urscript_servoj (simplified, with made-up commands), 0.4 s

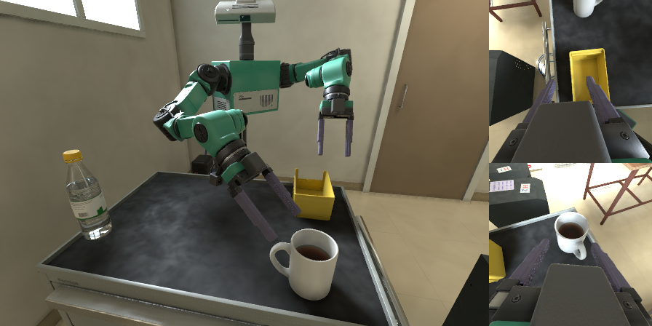R joints 42 51 -32 85 62 -52 -2, 663 -332 114, 73 23 -65, 30 -95 0, 80. L joints 104 21 -103 95 86 -55 32, 564 -59 162, 36 -35 -87, -71 -70 -1, 58. Torso joints 868. Camera 911 -578 383, -77 50 -40, 55 83 -1
right: servoj([0.7283, 0.8872, -0.5614, 1.4819, 1.0767, -0.9157, -0.0397])
right: rq_move(0)
left: servoj([1.8205, 0.3727, -1.8050, 1.6554, 1.5092, -0.9535, 0.5524])
left: rq_move(69)
set_torso([0.868])

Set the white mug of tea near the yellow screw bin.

right: servoj([0.7803, 0.7999, -0.6016, 1.3518, 1.0578, -0.8818, -0.0938])
left: servoj([1.8198, 0.3724, -1.8049, 1.6530, 1.5102, -0.9532, 0.5501])
